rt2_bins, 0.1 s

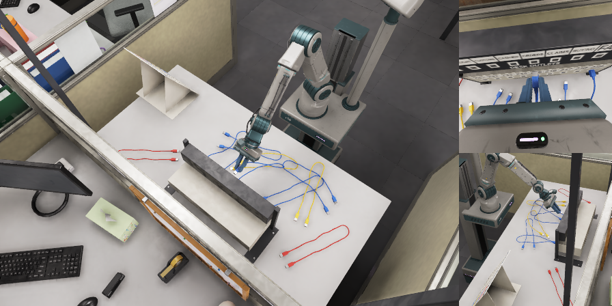R 627 -37 198, 64 0 -77, -2 -100 -1, 13. Base. Camera 1088 348 1431, -35 -33 -88, -63 77 -4

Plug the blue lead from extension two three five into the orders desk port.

0 130 128 128 127 129 129 255 128 128 128
